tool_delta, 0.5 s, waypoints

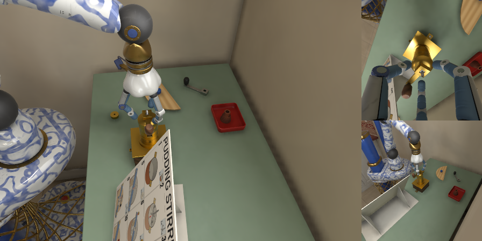R -73 511 471, 4 100 -2, 96 -3 27, 51, tips 0 -33 147, 29 17 146, -30 17 146. Base. Camera 699, 3 75 66, 100 -4 0

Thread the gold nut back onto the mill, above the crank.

R499501459500500500502t500498500i501501500m500500500 B500500500
